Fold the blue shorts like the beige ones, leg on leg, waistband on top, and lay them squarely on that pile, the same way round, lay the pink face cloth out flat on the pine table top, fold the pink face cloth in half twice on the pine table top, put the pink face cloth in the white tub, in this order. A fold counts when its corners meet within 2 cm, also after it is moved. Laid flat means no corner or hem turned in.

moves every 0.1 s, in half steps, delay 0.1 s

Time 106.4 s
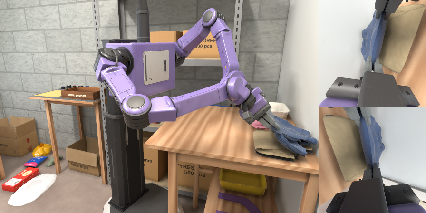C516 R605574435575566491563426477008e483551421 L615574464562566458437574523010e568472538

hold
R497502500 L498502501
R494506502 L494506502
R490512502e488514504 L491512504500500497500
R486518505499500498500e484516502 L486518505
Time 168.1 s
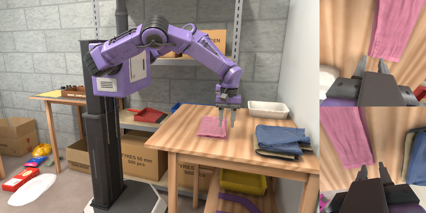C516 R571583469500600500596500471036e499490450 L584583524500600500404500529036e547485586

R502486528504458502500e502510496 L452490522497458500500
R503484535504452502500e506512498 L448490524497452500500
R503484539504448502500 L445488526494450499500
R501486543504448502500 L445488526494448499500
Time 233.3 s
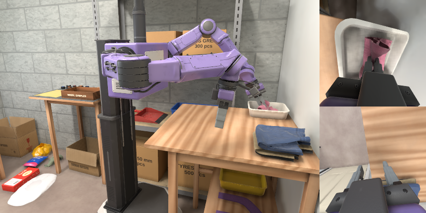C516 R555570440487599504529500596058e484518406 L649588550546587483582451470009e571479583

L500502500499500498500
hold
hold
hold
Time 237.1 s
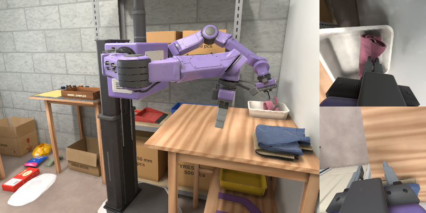C516 R555570440487599504529500596058e484518406 L657582548532594485577465447009e576487589

L463526517499496496500
L465522517498498497500
L470516514497496495500
L476514512497496495500
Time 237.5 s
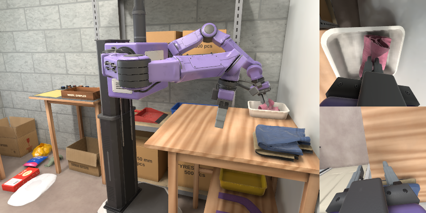C516 R555570440487599504529500596058e484518406 L652587550535592485577462449009e574484591

L484508509497496495500
hold
hold
hold
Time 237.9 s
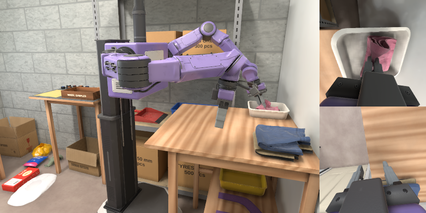C516 R555570440487599504529500596058e484518406 L649588552537591484577460451009e573482591

hold
L500500500495500489500
L500500500491498480500
L500500500486498473500
L500498500485498472510
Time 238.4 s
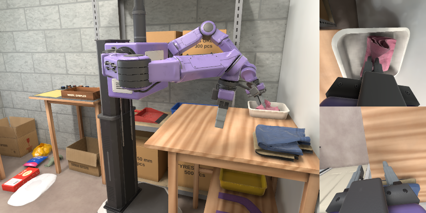C516 R555570440487599504529500596058e484518406 L649589552541589482576456452009e573481590

L503496498489498478508
L505494497494500487507
L508492494
L507492495499500498511
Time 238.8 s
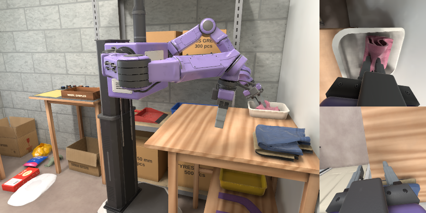C516 R555570440487599504529500596058e484518406 L649588552552582478570444456019e571478583

L505492497
L500488500
L494484502
L487480506
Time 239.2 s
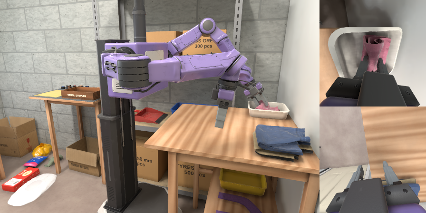C516 R555570440487599504529500596058e484518406 L650587551553582477570443456030e571477583

L478474511
L473468514500500500504
L467462516503498505500
L466454514505498511509
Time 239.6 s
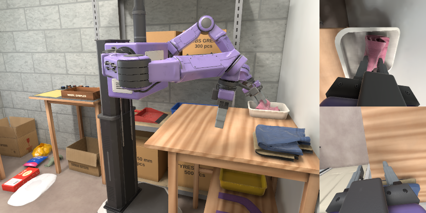C516 R555570440487599504529500596058e484518406 L647583553553582477570443456032e568474584

L469446512508494519500e471468550
L473444507509494523500
L482456503507494520500
hold
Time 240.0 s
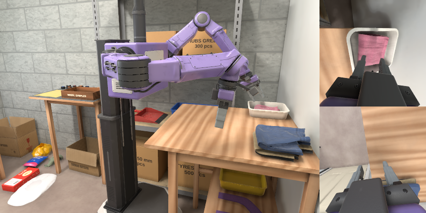C516 R555570440487599504529500596058e484518406 L642576555547586481575450456041e563468590

hold
hold
hold
L498500501
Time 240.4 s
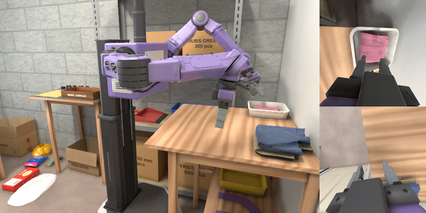C516 R555570440487599504529500596058e484518406 L641572555543589483578455457041e562468593

L497498500500500500503
L492492496501500502500
L483486490501498504507
L466472480502496510500
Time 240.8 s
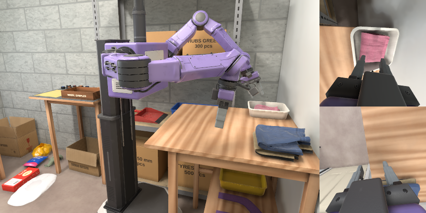C516 R555570440487599504529500596058e484518406 L641572554542589484578455457049e562467593

L450462471503494515507
L433454464505492518500
L421452458504490519503
L414454455505490518500e453458479
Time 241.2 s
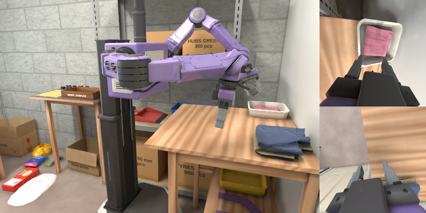C516 R555570440487599504529500596058e484518406 L633566550536592486583462459059e559464592

L410458456504492517504e452460477
L408460457504494517500e451462479
L405464459504494517503
L402466459504494517500
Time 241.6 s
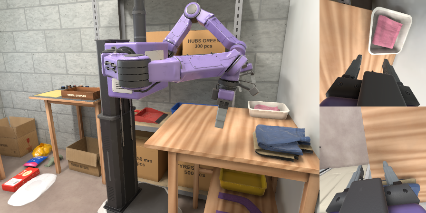C516 R555570440487599504529500596058e484518406 L619560543528595490587470462066e551457589

L401470460503494515503e461478503
L402476462503494515500
L407480465502494513500e474486511
L424486473502494510500e480490507
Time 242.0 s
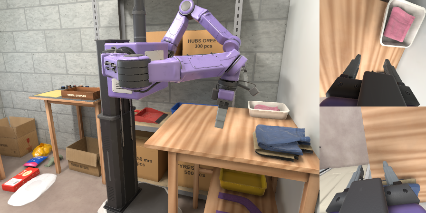C516 R555570440487599504529500596058e484518406 L604555537521597492591478464069e544453588

L445492480501496509500e486494505
L466496490e494496502
L484498494e497498500
hold
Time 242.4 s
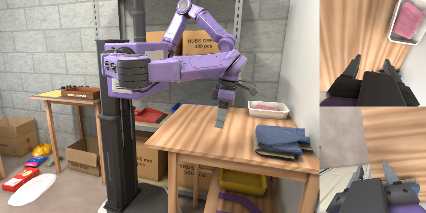C516 R555570440487599504529500596058e484518406 L596554533517598494592482466069e541451589

hold
hold
hold
hold
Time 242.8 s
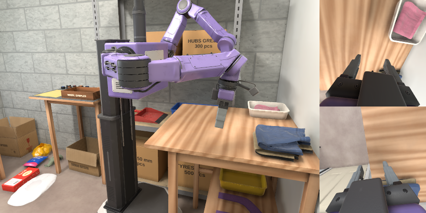C516 R555570440487599504529500596058e484518406 L595554533517598494592482466069e541451589

hold
hold
hold
hold
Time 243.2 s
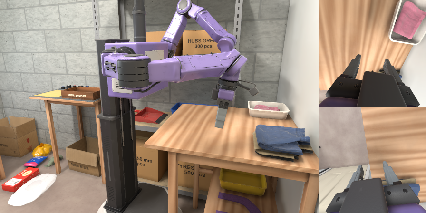C516 R555570440487599504529500596058e484518406 L595554533517598494592482466069e541451589

done
